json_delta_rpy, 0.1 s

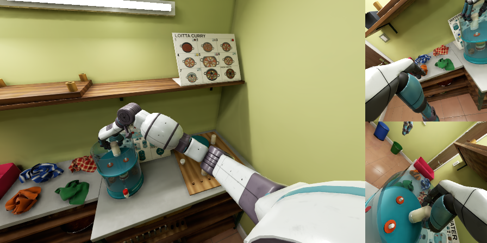R 792 -38 275, 32 -5 -95, 38 92 8, 30, tips 16 31 153, 34 80 154, 9 83 154. L 549 372 286, 0 0 -100, -100 0 0, 119, tips 21 13 152, 30 -130 154, 6 -130 154. Base. Head -33 31. Camera 117 -49 762, 72 -47 -52, -55 -84 0

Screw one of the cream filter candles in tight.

{"right": {"grip": 0.26}}
